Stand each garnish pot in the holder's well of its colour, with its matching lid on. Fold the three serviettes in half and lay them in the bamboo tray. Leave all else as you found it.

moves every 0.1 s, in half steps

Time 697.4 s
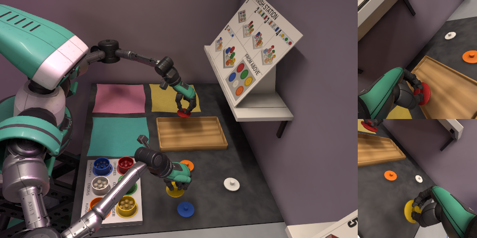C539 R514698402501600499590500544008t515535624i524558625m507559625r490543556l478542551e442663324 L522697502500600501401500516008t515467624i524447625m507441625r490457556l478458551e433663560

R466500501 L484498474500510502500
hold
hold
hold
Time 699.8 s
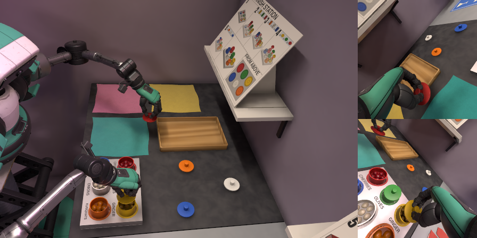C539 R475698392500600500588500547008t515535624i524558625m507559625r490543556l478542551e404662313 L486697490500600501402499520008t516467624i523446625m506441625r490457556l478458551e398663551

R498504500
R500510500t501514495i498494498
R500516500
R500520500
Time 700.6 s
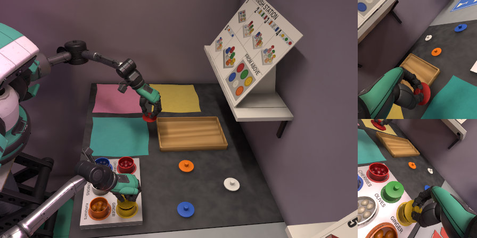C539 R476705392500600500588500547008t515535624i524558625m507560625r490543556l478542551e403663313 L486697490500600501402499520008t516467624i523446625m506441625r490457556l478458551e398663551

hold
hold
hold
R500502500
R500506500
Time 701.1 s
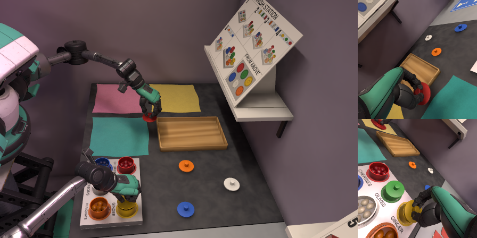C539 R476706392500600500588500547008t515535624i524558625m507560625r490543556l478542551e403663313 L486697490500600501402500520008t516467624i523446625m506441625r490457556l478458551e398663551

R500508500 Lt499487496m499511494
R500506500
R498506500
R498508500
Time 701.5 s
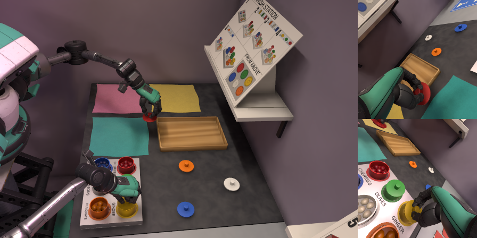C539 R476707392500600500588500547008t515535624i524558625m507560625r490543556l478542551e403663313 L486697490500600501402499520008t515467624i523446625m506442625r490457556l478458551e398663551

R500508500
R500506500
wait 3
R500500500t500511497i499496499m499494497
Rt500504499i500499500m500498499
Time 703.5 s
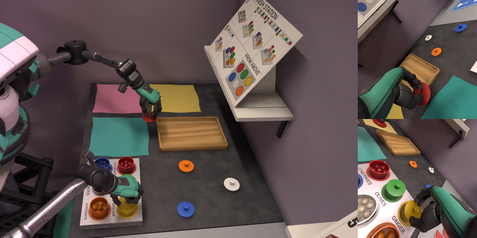C539 R476708392500600500588500547035t515522624i524574625m507571625r490540566l478539559e403664313 L486697490500600501402500520008t515467624i523446625m506442625r490457556l478458551e398663551

Rt500501500i501501500
Rt500506499i500498500m500496499r500500499l501500499
Rt501512497i499495499m500494498r500500497l501500497
Rt501514497i499493499m500494498
Rt499496501i500498500m500503501r500500501l500500501
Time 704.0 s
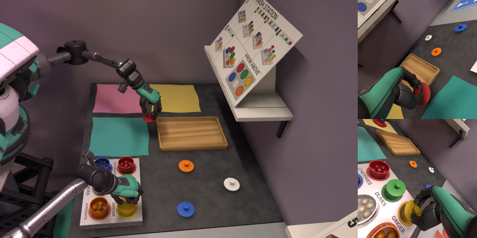C539 R476708392500600500588500547019t516533622i523570625m506565623r490540564l479539557e403664313 L486697490500600501402499520008t515467624i523446625m506442625r490457556l478458551e398663551

R500500500l500500502
Rt499490502
Rl500500501
Rt500497500
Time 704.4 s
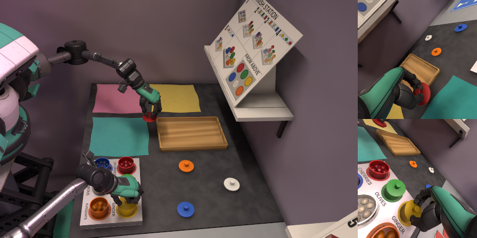C539 R476708392500600500588500547030t515525624i524570625m507570625r490540566l479539559e403664313 L486697490500600501402500520008t515467624i523446625m506442625r490457556l478458551e398663551

Rt500497500
R498494500t500496501i500501501m500502501 L497500492
R498482500m500502500 L493500481500504500500
R500470500i500502500m500502500 L489500465500506500500
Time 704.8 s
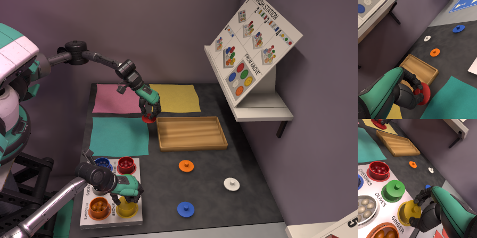C539 R476706392500600500588500547036t515521625i524571626m507572625r490540566l478539559e403663313 L485697488500600501402500521008t515467624i523446625m506442625r490457556l478458551e399663551

R502466500 L485500454500508500500
R516470502500502500500t500501500 L482502446500508500500
R545478504500506500500 L482502442500508500500
R576486507500510500500 L483502442500508500500
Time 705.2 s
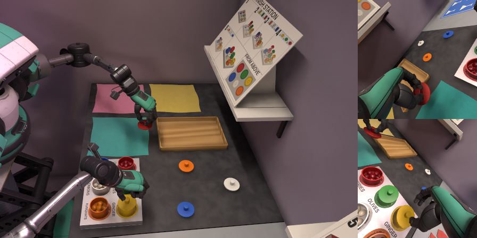C539 R482700393500600500589500545036t515521625i524573625m507572625r490540566l478539559e407664315 L481697477500600501404500527008t515467624i523446625m506442625r490457556l478458551e402664548

R598492510500514500500 L483502442500510500500
R602498509500516500500 L482502442498510500500t497486496
R594504509500514498500 L482502442498510500500e523498480
R588508507500514498500e551506545 L482502442500510500500
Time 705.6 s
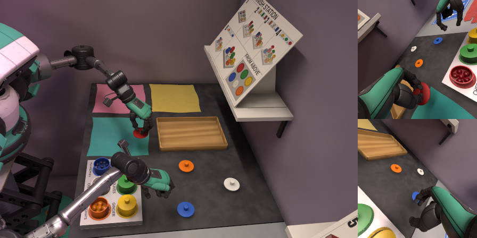C539 R502700395499600500593501536036t515521625i524573625m507572625r490540566l478539559e420668325 L478698464500600500406500534008t514467624i523446625m506442625r490457556l478458551e407664544

R584516508500514498500 L482500442500508500500t498488496i500502500m500509496
R580520509500514498500 L482500442500508500500t499490497i500501500m500508497
R572526508500512498500 L480502442498510500500
R561526505500510498500 L482502442498510500500
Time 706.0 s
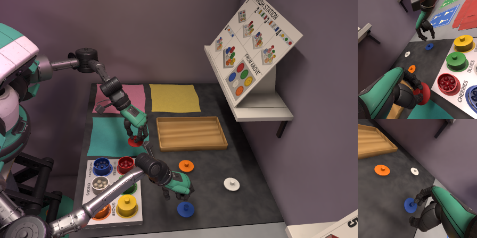C539 R518704397499600500596501527036t515521625i524573625m507572625r490540566l478539559e430669335 L474698452500600500408500540009t514467624i524446625m506441625r490457556l478458551e413665539

R549528503500508498500 L482502442500508500500
R537530503499508496500 L482500442500508500500
R529534502 L482500442500510500500
R521534503500504498500 L483500450500508500500
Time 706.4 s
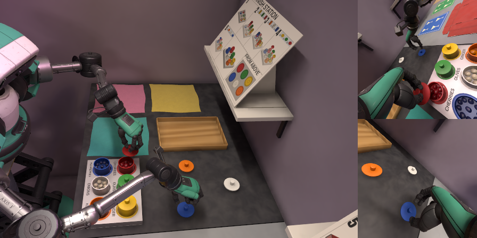C539 R525711398500600500597500523036t515521625i524573625m507572625r490540566l478539559e433671341 L470698440500600500411500546009t514467624i524446625m506441625r490457556l478458551e418666532

R514526500 L486500462500506500500
R506514501 L493500477
hold
hold
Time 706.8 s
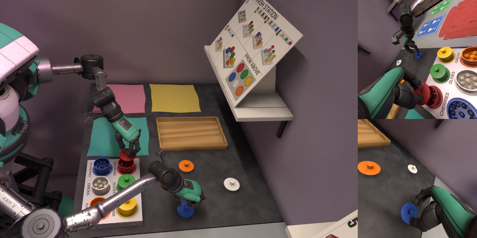C539 R527714398500600500598500522036t515521625i524573625m507572625r490540566l478539559e434672343 L469699436500600500412500547009t514467624i524446625m506441625r490457556l478458551e421666528

R498500500
Lt500490497
L498502498e500494502
L496510499
L495518497
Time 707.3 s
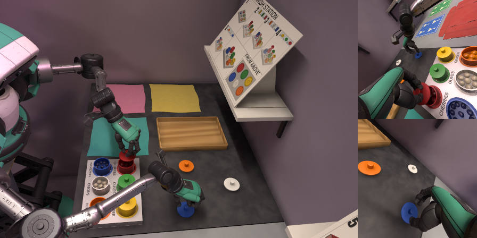C539 R527714398500600500598500522036t515521625i524573625m507572625r490540566l478539559e434672342 L469700436500600500412500547009t514467624i524446625m506441625r490457556l478458551e420665529

L495526497
L493526495
L493522497
L496512499t501490497
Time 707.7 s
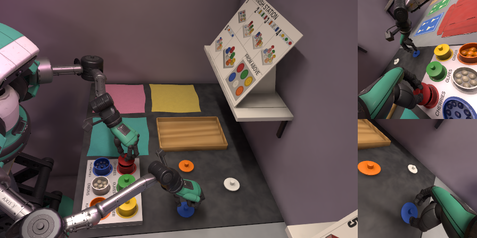C539 R527714398500600500598500522036t515521625i524573625m507572625r490540566l478539559e434672342 L468705435500600500412500547009t514467624i524446625m506441625r490457556l478458551e420668529

hold
hold
hold
L500502500
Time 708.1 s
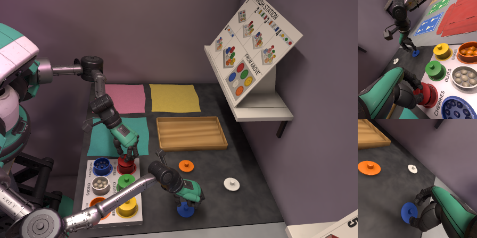C539 R527714398500600500598500522036t515521625i524573625m507572625r490540566l478539559e434672342 L467705435500600500412500547008t515467624i524446625m506441625r490457556l478458551e420668529

L500506500t500489497i499502499m499510496
L500506500
L500506500
L500506500t500488496
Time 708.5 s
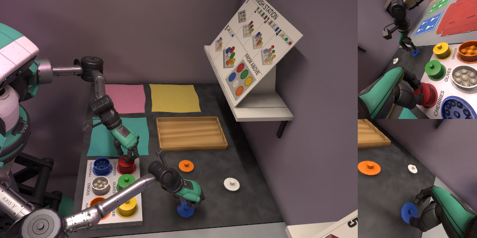C539 R527714398500600500598500522036t515521625i524573625m507572625r490540566l478539559e434672342 L468707435500600500412500547008t515467624i523446625m505442625r490457556l478458551e420669529

L500508498i500503499
L498506498
L498506500m500510495
L500508500
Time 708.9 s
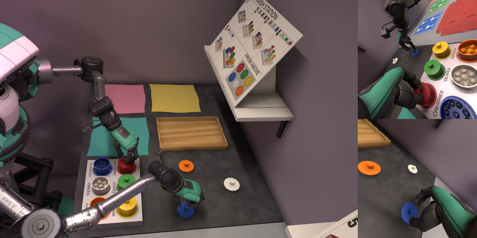C539 R527714398500600500598500522036t515521625i524573625m507572625r490540566l478539559e434672342 L468708435500600500412500547008t515467624i524447625m505442625r490457556l478458551e420670529

L500510500
Lt500486495
hold
Lt500486496
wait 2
L500504500
L500502500t500489497i499501500m500508497
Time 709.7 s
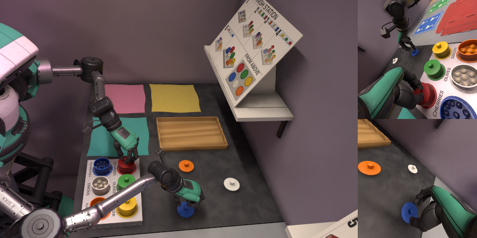C539 R527714398500600500598500522036t515521625i524573625m507572625r490540566l478539559e434672342 L468708435500600500412500547007t515467624i524447625m505442625r490457556l478458551e420670529

L500502500t500496499i500501500m500503499
Lt500501500i500499500m500499500
Lt500501500
Lt500502500i500498500m500498500
Lt500502500i500497500m500498500
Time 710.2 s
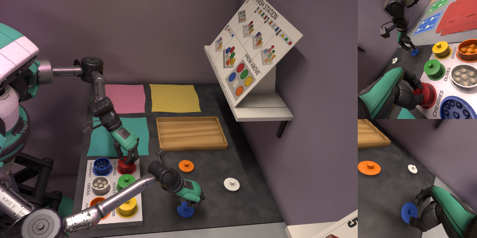C539 R527714398500600500598500522036t515521625i524573625m507572625r490540566l478539559e434672342 L468708435500600500412500547012t515469624i524445625m505440625r490457556l478458551e420670529

Lt500506500i500492500m500494500r500501501l500501501
Lt500509500i500486500m500491500r500501502
L498498500t500507500m501492500r500502506l500501504
Lt500503500r500501504l501501504
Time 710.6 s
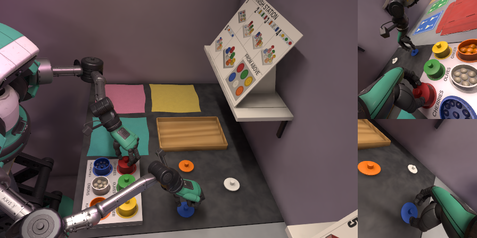C539 R527714398500600500598500522036t515521625i524573625m507572625r490540566l478539559e434672342 L467708435500600500412500547031t515477624i524432625m506431625r490459560l478460553e420670529

Li500497500r500503504l501501506
Lr500501505
Ll500501504
Lr500499503l500500502
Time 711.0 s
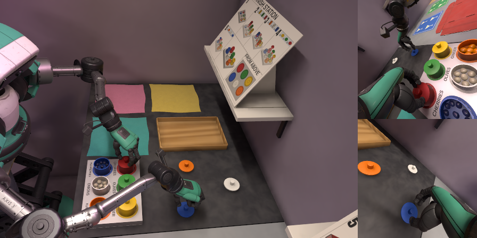C539 R527714398500600500598500522036t515521625i524573625m507572625r490540566l478539559e434672342 L467708435500600500412500547032t515477624i524430625m506430625r490460565l478461559e420670529

hold
Lr500500501
hold
L500498500i500499500m500499500
L500488500
L500476500t500502500i500498500m500497500
L500464500
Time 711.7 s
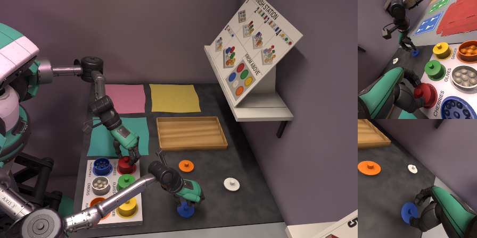C539 R527714398500600500598500522036t515521625i524573625m507572625r490540566l478539559e434672342 L468706435500600500412500547033t515477624i524429625m506429625r490460566l478461559e420669529

L501458506t500503500i500497500m500497500
L504456528500496500500e491474520
L510456555500492500500
L516456585500486500500
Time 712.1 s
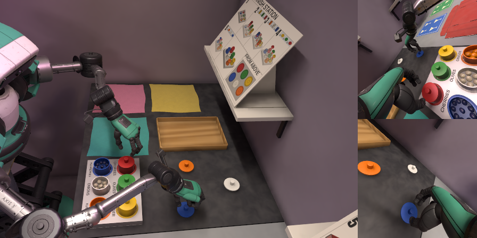C539 R527714398500600500598500522036t515521625i524573625m507572625r490540566l478539559e434672343 L469697441500600500411500545039t515480624i524426625m506426625r490460566l478461559e418664532

L521464602500482500500
L523468602500482500500
L521472592500484500500
L523474588500482500500
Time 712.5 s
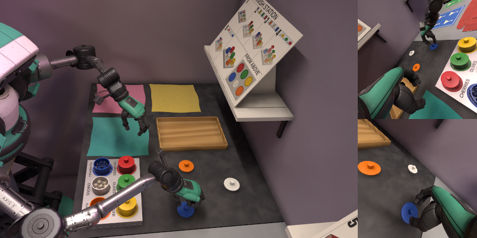C539 R527714398500600500598500522036t515521625i524573625m507572625r490540566l478539559e434672343 L473690461500600500406500534039t515480624i524426625m506426625r490460566l478461559e409662543

L525476587500480500500e464484533
L525480589500480500500
L527482589502480500500
L527484589502478500500
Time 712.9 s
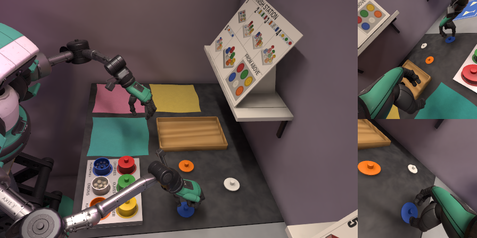C539 R527714398500600500598500522036t515521625i524573625m507572625r490540566l478539559e434672342 L479686479500600500402500520039t515480624i524426625m506426625r490460566l478461559e402660549

L527486587500478500500
L522492572500482500500
L515496550500488500500
L508498525
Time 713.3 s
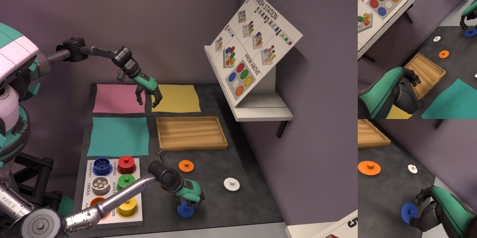C539 R527714398500600500598500522036t515521625i524573625m507572625r490540566l478539559e434672342 L484684494500600500400500507039t515480624i524426625m506426625r490460566l478461559e397659552

hold
hold
hold
R500510500t500501500i500499500m500499500
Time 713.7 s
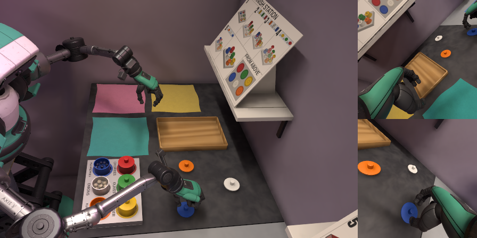C539 R527714398500600500598500522036t515521625i524573625m507572625r490540566l478539559e434672342 L484684495500600500400500506039t515480624i524426625m506426625r490460566l478461559e397659552

R502522502t500502500i500498500m500498500 L500500500500498500500
R500526502t500505499
R500520500t500503500i500498500m500498500
R500516500t500504499
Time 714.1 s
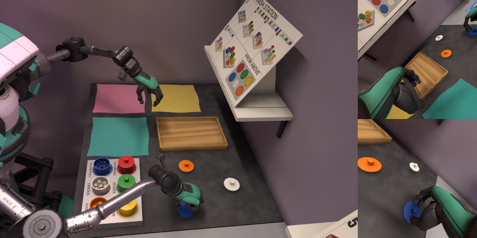C539 R527719398500600500598500522030t515525624i524570625m507570625r490540566l478539559e434674343 L484684495500600500400500506039t515480624i524426625m506426625r490460566l478461559e397659552

R500514500t501508499i500497500m500496499r500500498l500500499
Rt500499500i500499500m500499500r500500501l501500500
Rr500500501
Rr500500501l500500501
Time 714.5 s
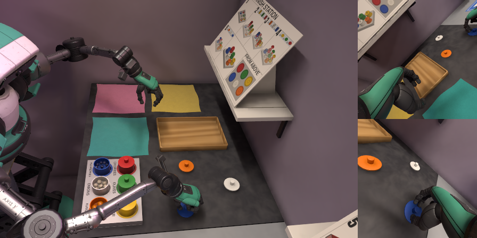C539 R527720398500600500598500522027t515526624i524569625m507568625r490540566l479539559e434675343 L484684495500600500400500506039t515480624i524426625m506426625r490460566l478461559e397659552

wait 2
Rt500503500i500498500m500497500
Rt500505500i500495500m500495500
Rt500505500m500495500
Rt500505500i500495500m500495500
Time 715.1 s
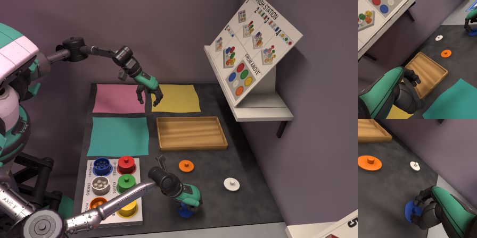C539 R527720398500600500598500522021t515529624i524565625m507564625r490540566l478539560e434675343 L484684495500600500400500506039t515480624i524426625m506426625r490460566l478461559e397659552

Rt500504500i500495500m500495500
Rt500504500i500495500m500495500
Rt500504500i500495500m500495500
Rt500502500i500495500m500499500
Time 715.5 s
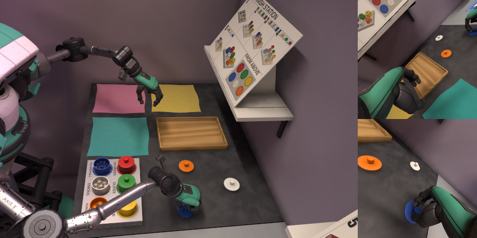C539 R527720398500600500598500522012t515532625i524559625m507560626r490540566l478539560e434675343 L484684495500600500400500506039t515480624i524426625m506426625r490460566l478461559e397659552

Rt500500499i500495500
Rt500502499i500498500m500498499
Rt500508498i499498499m500495498r500500499l501500499
Rt501513497i499497498m499493498r500500497l501500497
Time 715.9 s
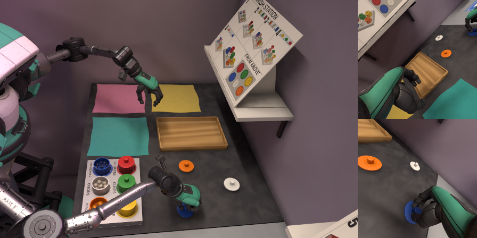C539 R527720398500600500598500522010t515533624i524557626m507559626r490540566l479539559e434675343 L484684495500600500400500506039t515480624i524426625m506426625r490460566l478461559e397659552

Ri499496498
Rr500500497l501500497
Rm500494497r500500497l501500497
Rm500493497r500500497
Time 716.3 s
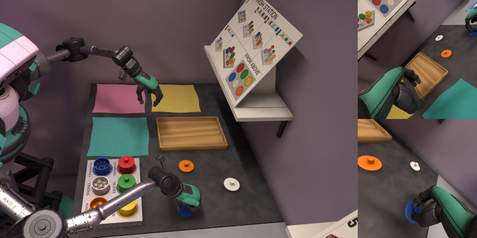C539 R527720398500600500598500522009t515534624i524557625m506559626r490540562l479539555e434675343 L484684495500600500400500506039t515480624i524426625m506426625r490460566l478461559e397659552

Rt501511497r500500497l500500498
Rt501512496i499495498r500500497l500500498
R500496500l500500498
R500490500r500501498l500501498
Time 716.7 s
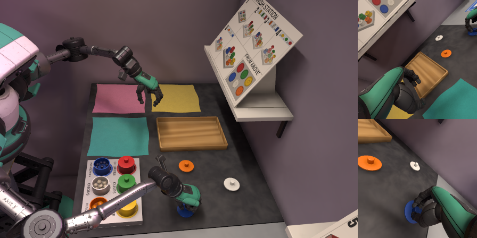C539 R527720398500600500598500522008t515534624i524557625m506559626r491540559l479539553e434675343 L484684495500600500400500506039t515480624i524426625m506426625r490460566l478461559e397659552

R498480500
R496472501r499501498
R492460503r499501499l500501499
R485448506
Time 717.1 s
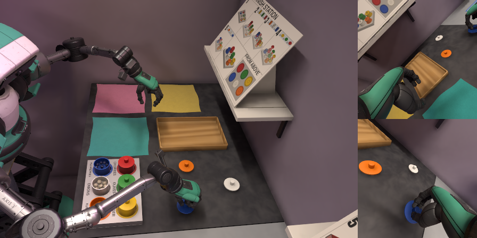C539 R526714399500600500598500522008t515534624i524557625m506559626r490541557l479541552e434673342 L484684495500600500400500506039t515480624i524426625m506426625r490460566l478461559e397659552

R477444509
R470448514r500502499l500501499
R460456520500498502500
R449462524500492502500
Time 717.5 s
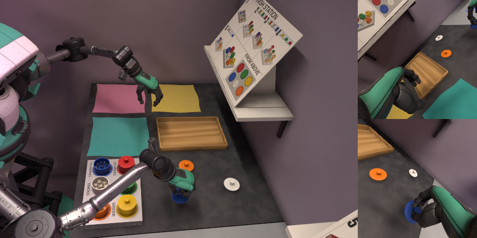C539 R519704402500600500597500523008t515534624i524557625m506559626r490543556l478542551e433669340 L484684495500600500400500506039t515480624i524426625m506426625r490460566l478461559e397659552

R436466530500486502500t500513496i499494498m500492496
R424468533500482500500t500514495
R415472539500478500500
R409476541500476502500
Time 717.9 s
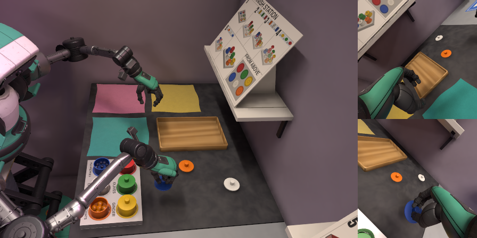C539 R503698409501600500593499536008t515534624i524556625m507559626r490543556l478542551e429668334 L484684495500600500400500506039t515480624i524426625m506426625r490460566l478461559e397659552

R409482541500476502500
R409488541500476502500
R411494539500478502500
R413498539500480502500
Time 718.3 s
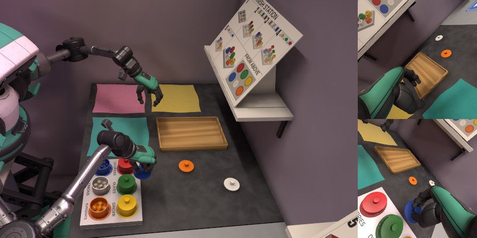C539 R484696417500600500586500550008t515534624i524556625m507559625r490543556l478542551e426667330 L484684495500600500400500506039t515480624i524426625m506426625r490460566l478461559e397659552

R415498541500482502500
R415498541500482502500
R419500538500484502500
R420500536500486500500
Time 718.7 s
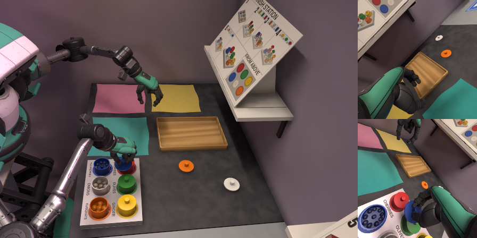C539 R467696425500600500580500560008t515534624i524556625m507559625r490543556l478542551e425668330 L484684495500600500400500506039t515480624i524426625m506426625r490460566l478461559e397659552

R426500533500490500500
R432502532500490502500
R436508530500492502500
R441510527500494502500
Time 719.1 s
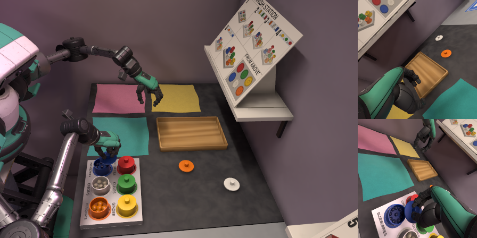C539 R452697431500600500576500565008t515534624i524556625m507559625r490543556l478542551e427669332 L484684495500600500400500506039t515480624i524426625m506426625r490460566l478461559e397659552

R454510521500496502500
R470506514
R485504506500498500500
hold
